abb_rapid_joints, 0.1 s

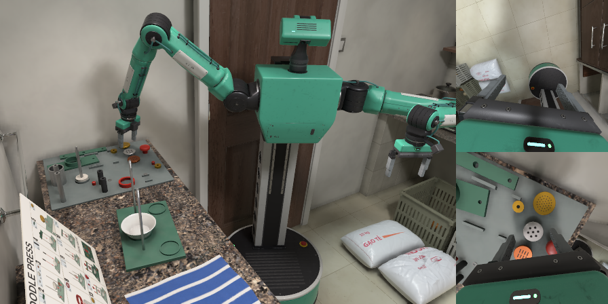R joints 165 46 81 113 50 21 -20, -20 -732 77, -10 -15 -98, -85 52 1, 75. L joints 84 68 -72 126 96 -101 58, 448 317 188, 0 0 -100, 0 -100 0, 110. Torso joints 684. Base. Camera 1448 -391 814, -88 7 -47, 7 100 3
T_ROB_R: MoveAbsJ [165.0,45.6,81.3,113.0,50.2,21.1,-20.2], vmax, fine, tool0;
T_ROB_R: g_MoveTo 75.1;
T_ROB_L: MoveAbsJ [84.1,68.1,-72.3,125.8,95.5,-101.2,58.0], vmax, fine, tool0;
T_ROB_L: g_MoveTo 110.0;
Set_torso [684.4];
Set_base [0.0,0.0,0.0];

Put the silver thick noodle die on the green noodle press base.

T_ROB_R: MoveAbsJ [164.7,46.5,81.8,112.9,52.2,20.6,-21.8], vmax, fine, tool0;
